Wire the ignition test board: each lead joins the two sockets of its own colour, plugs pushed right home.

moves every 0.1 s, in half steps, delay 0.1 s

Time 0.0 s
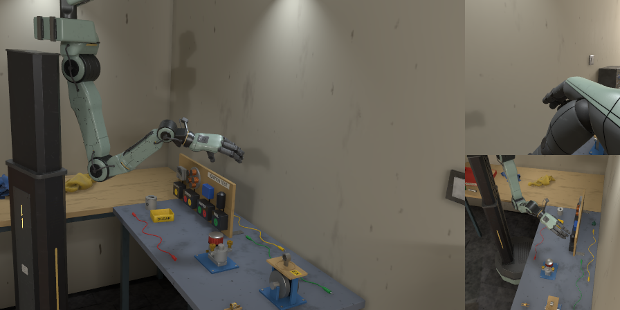C514 R496610682556568548582466453115t519487648i527625649m505626650r484626645e371632689

hold
E510499
E534496
E567491
E599487
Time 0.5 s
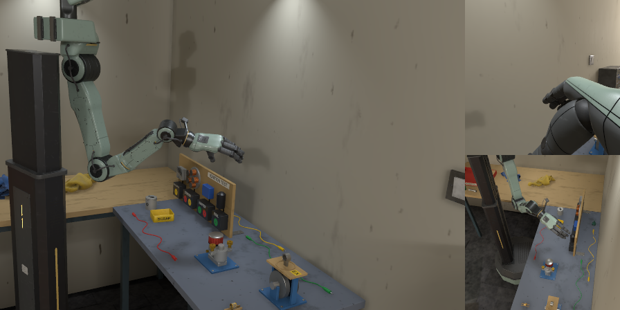C514 R496610682556568548582466453115t519487648i527625649m505626650r484626645e371632689

E620485
E625484
E614485
E588489
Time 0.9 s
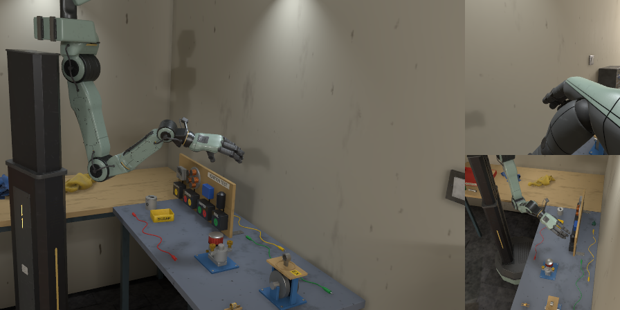C514 R496610682556568548582466453115t519487648i527625649m505626650r484626645e371632689

E552493
hold
hold
hold
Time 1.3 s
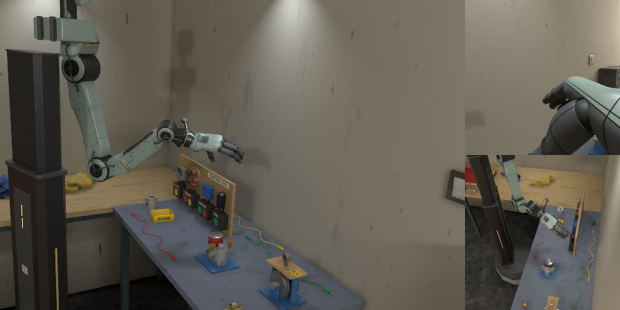C514 R496610682556568548582466453115t519487648i527625649m505626650r484626645e371632689

hold
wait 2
B499500499
B493500496
B481500489
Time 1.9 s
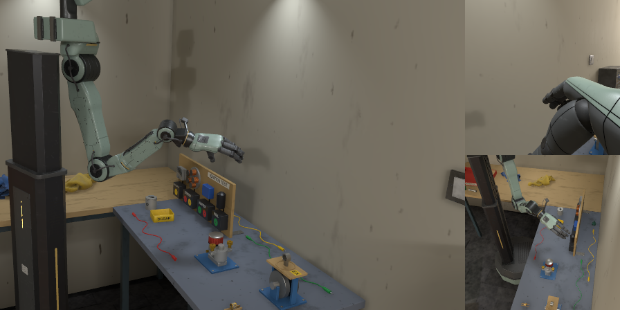C514 R496610682556568548581466453115t519487648i527625649m505626650r484626645e371632688

B469501481
B459501475
B452501472
R496498495 B447501470
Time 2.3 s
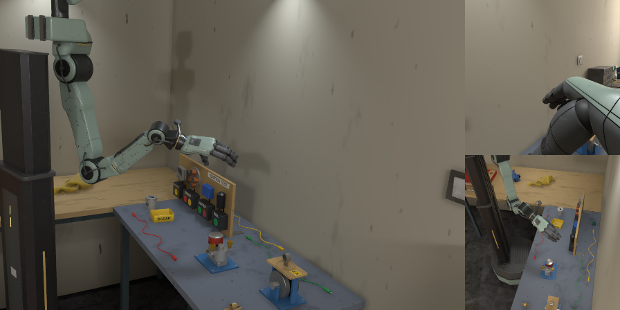C514 R488610664558568544579466449115t519487648i527625649m505626650r484626645e363632677

B446502468
B448502469
B454501474
B462501479
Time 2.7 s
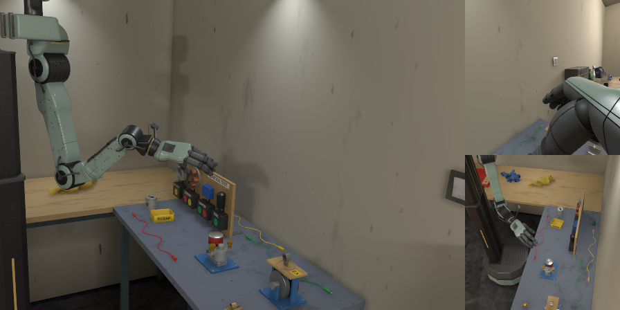C514 R469610631562568539574466441115t519487648i527625649m505626650r484626645e347632657

B472501483
R506502508 B483500490
B496500496
B506500492
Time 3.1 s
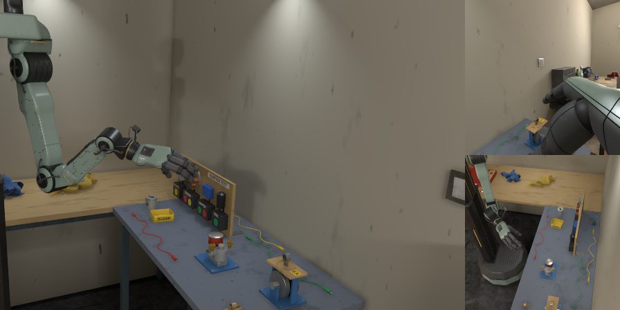C514 R457610614564568536570466438115t519487648i527625649m505626650r484626645e337632647

B514500481
B521500468
R501500498 B527499458
R500502497 B532499450
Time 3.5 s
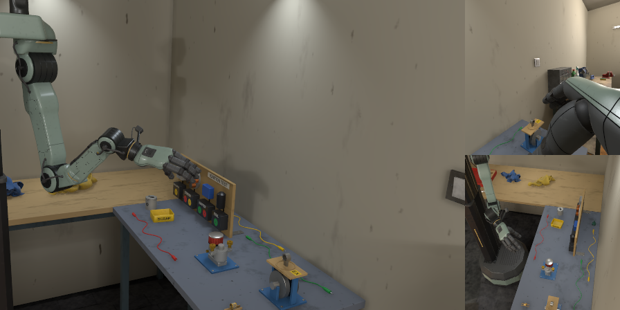C514 R460610610566568532567466434115t519487648i527625649m505626650r484626645e341632648

R501502498 B536498445
B540498441
B542498439
B541498440
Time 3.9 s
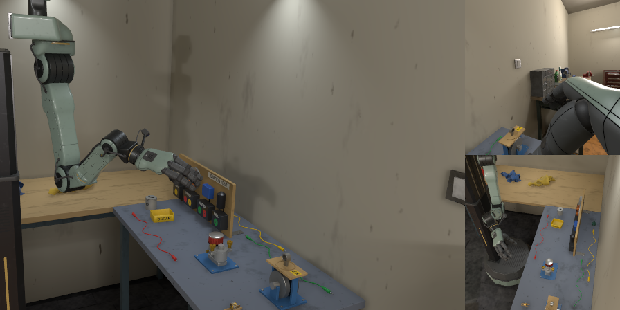C514 R465610593570568521555466424115t519487648i527625649m505626650r484626645e354632650

B539498441
B537498445
B533498452
B527499460
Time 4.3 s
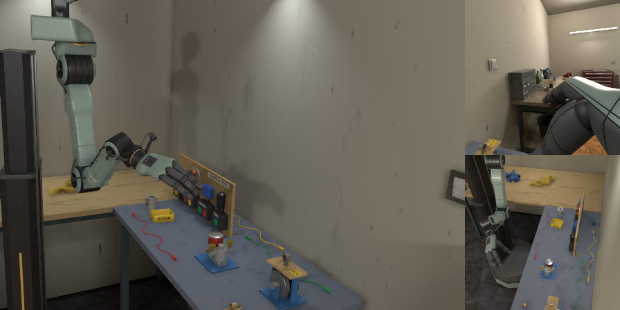C514 R467610573573568508541466415115t519487648i527625649m505626650r484626645e368632650

B520499471
B514499480
R496498501 B507499491
R498498502
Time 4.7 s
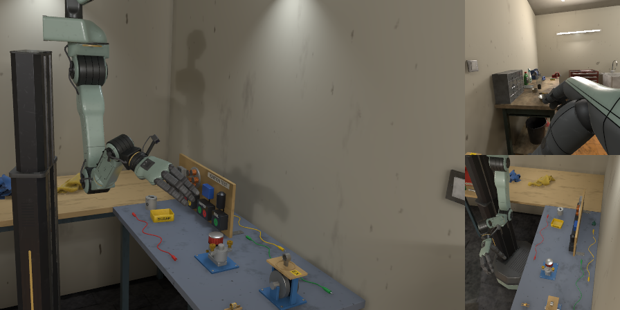C514 R467610563573568500532466412115t519487648i527625649m505626650r484626645e376632649

hold
hold
hold
hold
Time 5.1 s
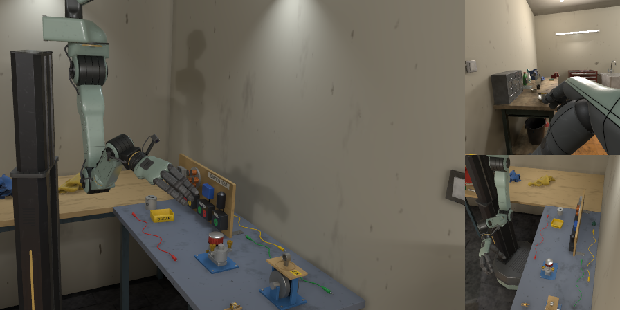C514 R467610563573568500532466411115t519487648i527625649m505626650r484626645e376632649

R500502500 B500500500
R500510500e500510500
R500524500e500526500
R500538500e500538500
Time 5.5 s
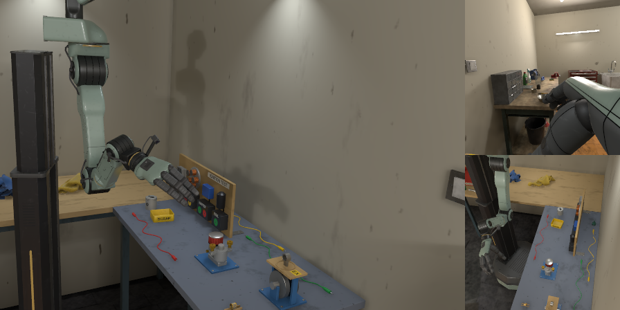C514 R467611563573568500532466411115t519487648i527625649m505626650r484626645e376633649

R500546500e497542503
R500550500e497542505
R500544500e500540502
R500538500e500540500
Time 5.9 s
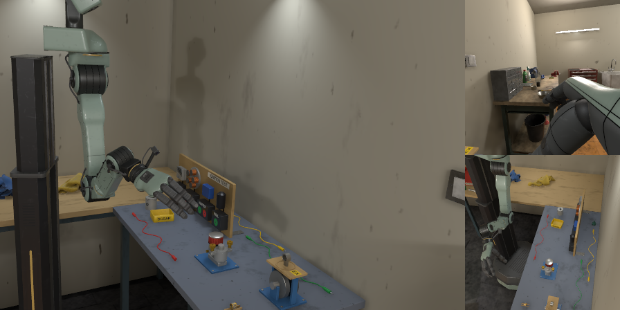C514 R467621563573568500532466411115t519487648i527625649m505626650r484626645e376642650

R500536500e500540498
R500540500e500540500
R500540500e500540500
R500538502e500540500
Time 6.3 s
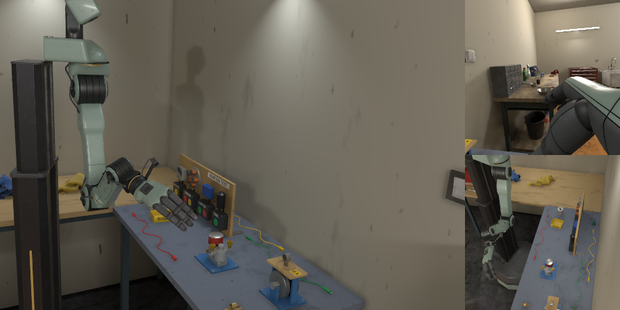C514 R467630563573568500532466411115t519487648i527625649m505626650r484626645e376650650

R500536502e500540498
R500540500e500540500
R500536500e500540498
R500526500e504538493
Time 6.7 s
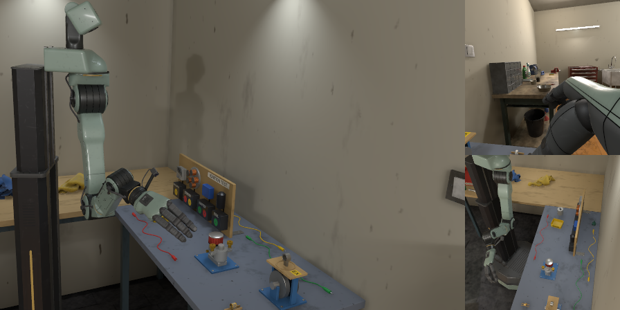C514 R467639563573568500532466411115t519487648i527625649m505626650r484626645e376659650

R500512500e503522495
hold
hold
hold
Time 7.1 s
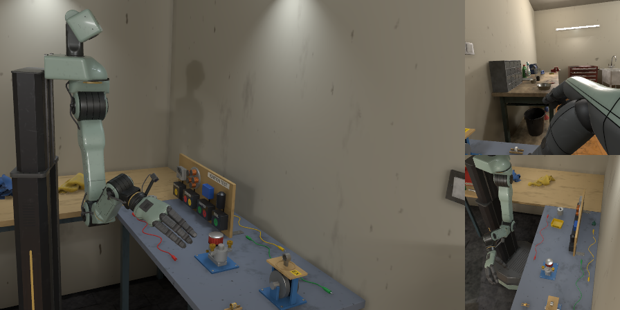C514 R467642563573568500532466411115t519487648i527625649m505626650r484626645e376665649

hold
hold
Ri499500500m500496500
Ri497500500m500472496r500482501
Ri494500500m501440475r500449490
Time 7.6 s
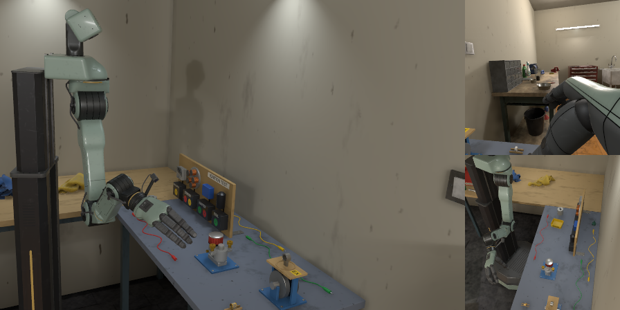C514 R467642563573568500532466411115t519487648i527625649m505622650r484625646e376664649

Ri494500499m502441453r502428457
Rm502465451r503447439
Rm502487472r502480450
Rm501496490r501500481
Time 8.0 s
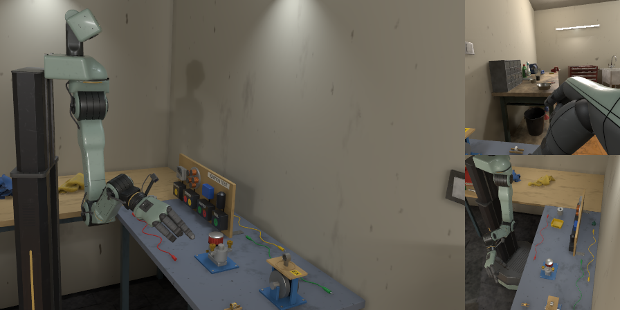C514 R467642563573568500532466411083t519487647i520621650m507557604r486550603e376664649

Rm500498494r500500494
Rt500501500i499500500r500500497
R508502510498496500500t500504501i499497500
R517504524496490501500t500507501i500494500r500500499
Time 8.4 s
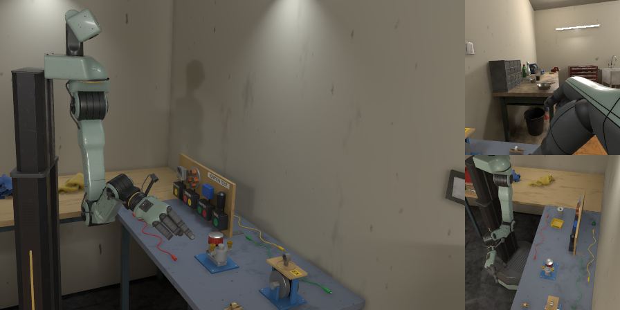C514 R467642563573568500532466411079t520487648i520620650m508553591r486549581e376664649

R533506546491482502500t500509501i500491500
R547508566487476501500t500510500i500491499
R555510578485472501500t500510500i500491500
R559512585485468501500t500510500i500491497
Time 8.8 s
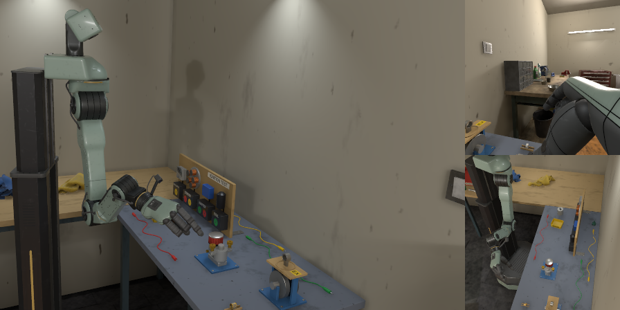C514 R474644572572569505543461418063t520498649i520609650m507552590r486549580e376665652

R561512587485466501500t500510499i500490491
R561510587485466501500t500510494i501490486
R561510585485466503500t501511486i502491484
R561510585485466503500t502510483i502492490
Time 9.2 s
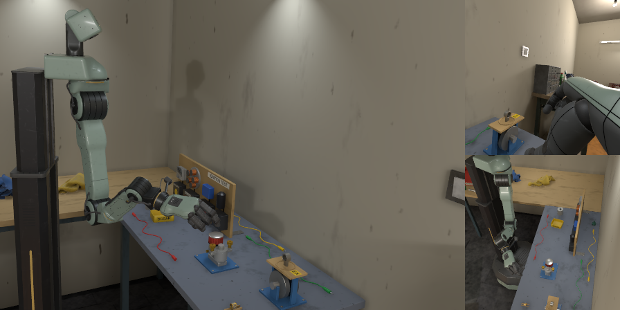C514 R487646592569571514561453437042t520512647i520594640m507552590r486549580e377665655

R563510588485466501500t502508487i502491496
R563512588485466501500t501508493i501490499
R561512587485468501500t500509498i501495500
R561512585485468501500t500508499i501495500
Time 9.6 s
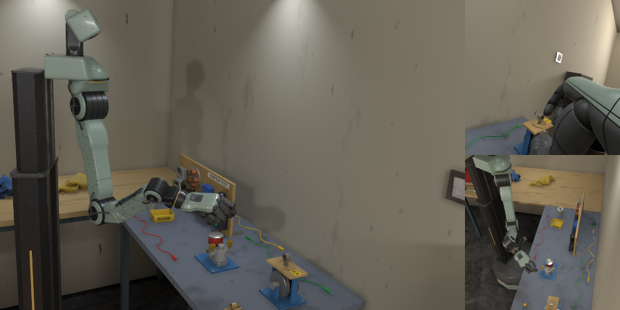C514 R500649612563575522576448460024t522524629i523582631m507552590r486549580e382665655

R559522585485466501500t500506500
R556532582485466501500t500501500
R552542579485468503500t500501500
R550550579485468503500t500502500
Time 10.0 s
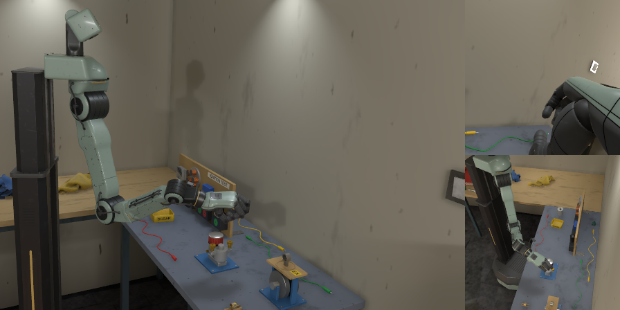C514 R513655631555579528583446486013t522533629i524578631m507552590r486549580e389663655

R548556578485468501500t500501499i500497499m500500499
R549556576485470501500i499500500
R549556576485470501500t500501500
R550554579485468501500i500501500m500500501
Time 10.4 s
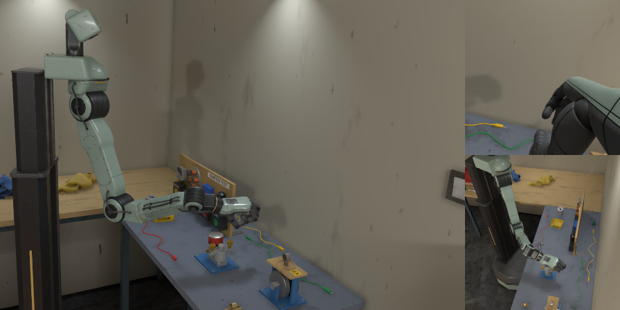C514 R524667648547583530584448513011t522534628i524576630m508552589r486549580e397661655

R548556578485468503500
R548556578485468503500t500501500
R548556578487468501500
R548556578485470501500
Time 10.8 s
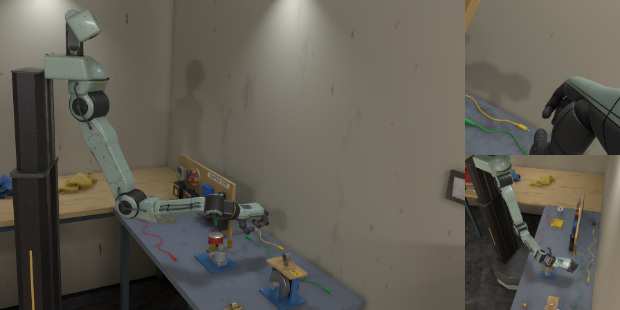C514 R534679666538587531579452539011t522535629i524577630m508552590r486549580e409656656

R546550572485472501500
R541544564487474501500
R533536552489480502500
R524526538491486502500
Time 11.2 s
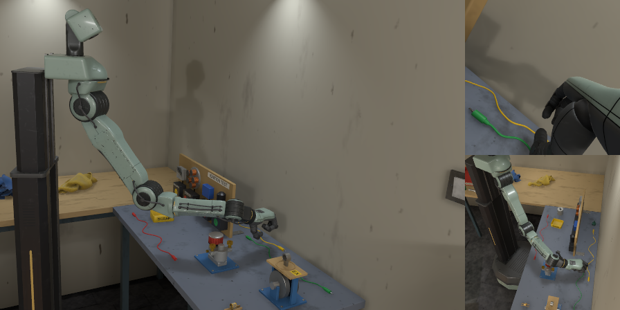C514 R544691682530591530568458560010t522535629i524577630m508552590r486549580e425646659

R514516521496490501500
R505506507
hold
R500498500
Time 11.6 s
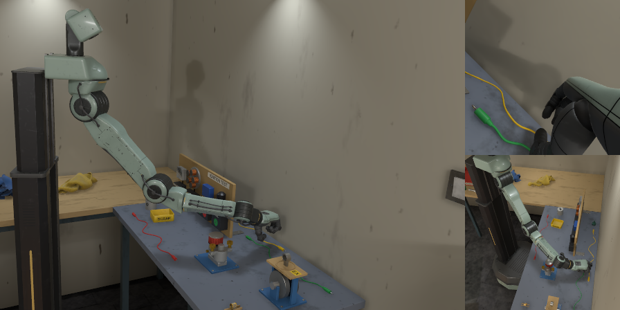C514 R547695687527592528564461567010t522535629i524577630m508552590r486549580e432640660

hold
R501502504498500502500t500503500i500497500
R499506512492502507500t500504499i500496499m500500499r500500499
R500512520487504513500t500501500i500499500r500499500
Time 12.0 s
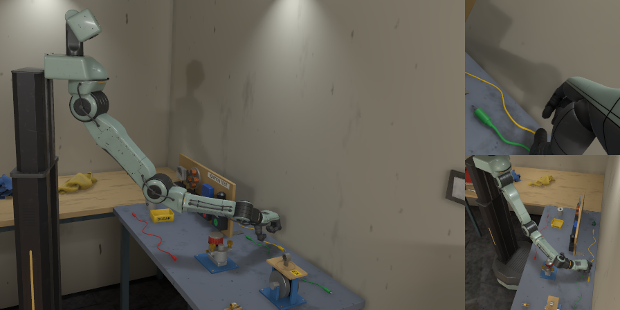C514 R547695688526592528564462567009t522536629i524577630m508552590r486549580e432640660

R499518531481504520500i500499500r501500500
R500522535476504523500t500506497i501493497m500500498r500500498
R499524534474506523500t500499500i500499500m500500501r500501500
R499522531479506520500t500501500i500499500m500500501
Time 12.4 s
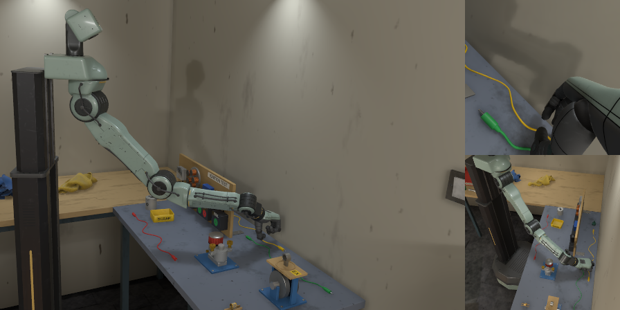C514 R546700693513598514570480569004t522539628i524573629m508552588r487548579e436637666

R503524525485504513500t500498502i499503502r500500501
R505522515490502508500t500499501
R505518507
R505510503i500502500
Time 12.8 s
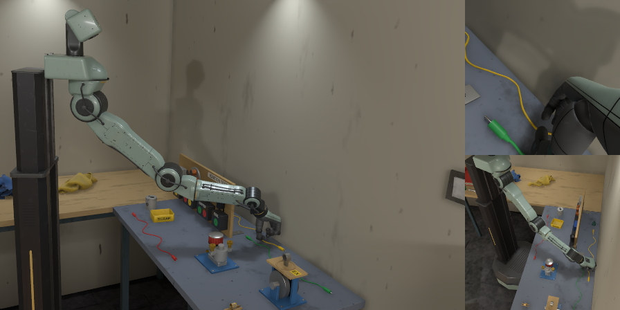C514 R546705698502600502573497568004t522539629i524573630m508552589r487549579e442631671

hold
Ri499503501
Ri499504501
Ri499504501
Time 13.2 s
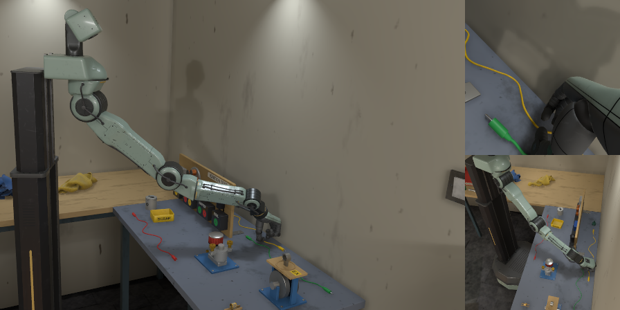C514 R546706698503600502573496568005t522538629i524572630m508552589r487549579e442631671

R503504503497500503500i499505501
R500508502494500507500
R497508503494500507500
hold
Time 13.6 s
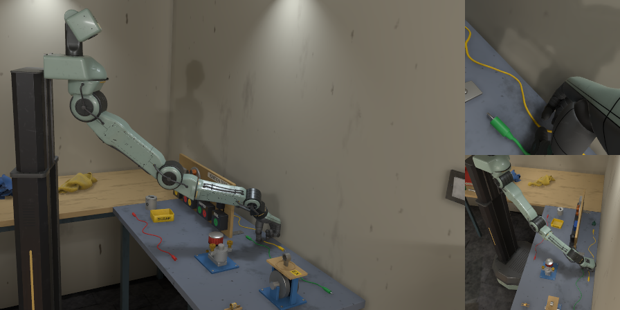C514 R545707698501600500573499568006t522538629i524575631m508552589r487549579e443630672

hold
hold
R502502500i500503500
R498502500499500504500
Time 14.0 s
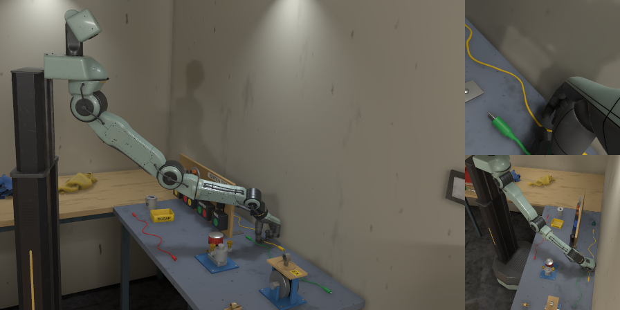C514 R545708698500600500573500568006t522538629i524575631m508552589r487549579e443630672

R496504499
R498504500i500501500
Ri499500500
R500504500i500499500
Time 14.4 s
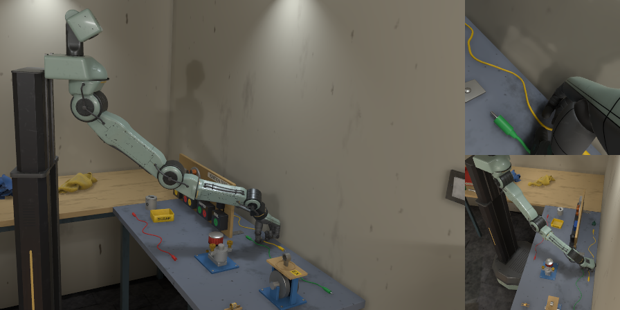C514 R545708698499600500573501568008t522538629i524577631m508552589r487549579e443629672

R500506500
R500508500i500499500
R498508500i500499500
R500500500500500500500i500499501
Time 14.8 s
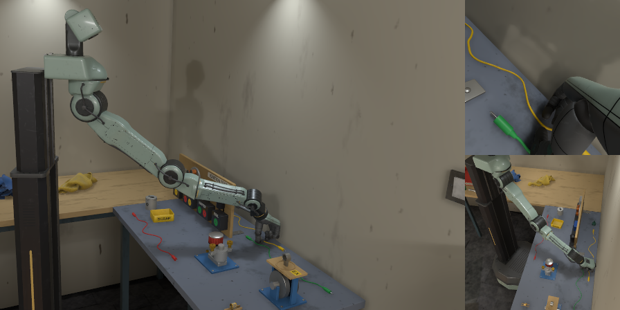C514 R545709698499600500573501568007t522538629i524576630m508552589r487549579e444629672

Rt500500499i500499500
Rt500503498i500497499m500500497r500500497
Rm500500496
Rm500500496r500500496
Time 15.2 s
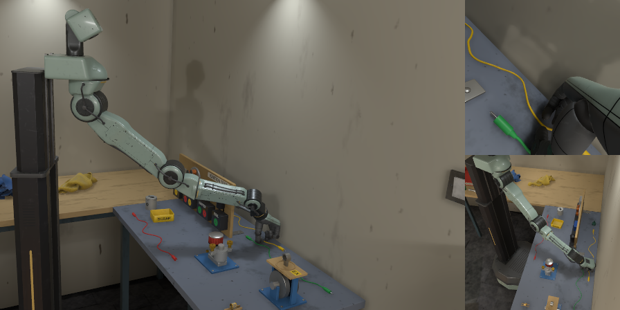C514 R545709698499600500573501568004t522539627i524574630m508552587r487549578e444629672

Ri500498500m500500496r500500497
R498500498t500498502i500502501m500500503r500500504
R498502498t500497502m500499504
R498504500
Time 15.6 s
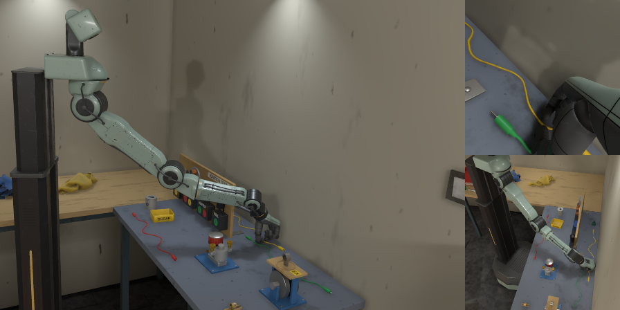C514 R545709698499600500573501568003t522540628i524573630m508552586r487548578e443629672

R500504500i499502501m500501502r500500501
Rt500502500i499500501m500501502
Rt500505500i500497501
Ri500496501
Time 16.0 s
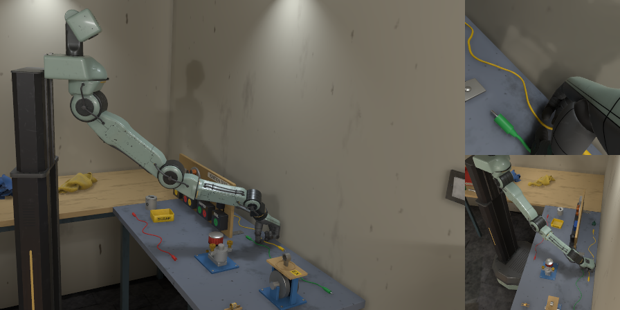C514 R545709698499600500573501568004t522540628i524573630m508552589r487549580e444629672

Rt500504500i500496501
Rt500503500i500496501
Ri500496501
Rt500503500i500496500
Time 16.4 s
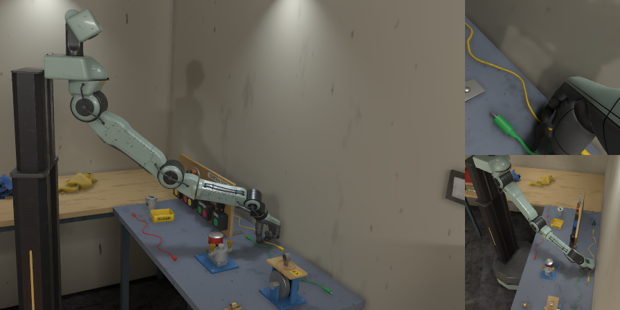C514 R545709698499600500573500568000t522545629i524568630m508552590r487549580e444629672

Rt500503500i500495500
Rt500504500i500496500
R498502500t500504500i500496500
R496496499t500505500i501496500
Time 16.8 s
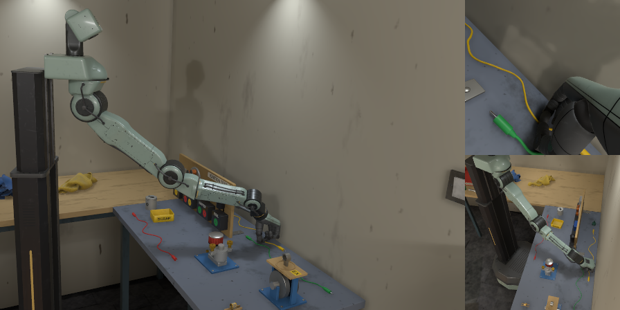C514 R545709698499600500573500568000t522547629i525564631m508552590r487549580e444629672

R495482497t500502499i500499500
R493464496t501504497i501497498m500500499r500500499
R489452494t501506496i501494497m500500497r500500497
R487446493t501508495i501492496m500500496r500500496
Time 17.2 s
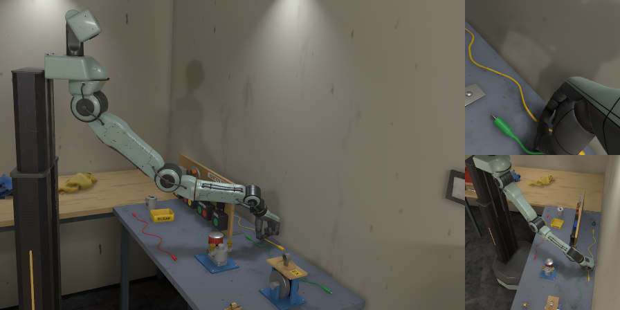C514 R543703697499600500573501568000t522548630i525564631m508552589r487549579e441632671

R489456495m500500496r500500496
R493470496m500500496r500500497
R497486497m500500496r500500497
Rm500500496r500500497
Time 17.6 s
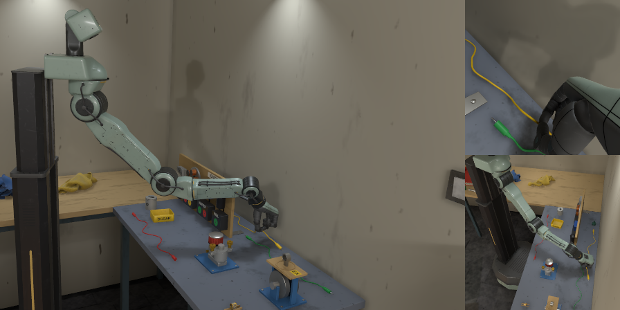C514 R541694696500600500573500568000t522548630i525563631m508552583r487549574e437636671

Rm500500496r500501497
Rm500500496r500501497
R500498500t501510495r500501497
R500488500500500498500t501512493i502490494m500501498r500501497
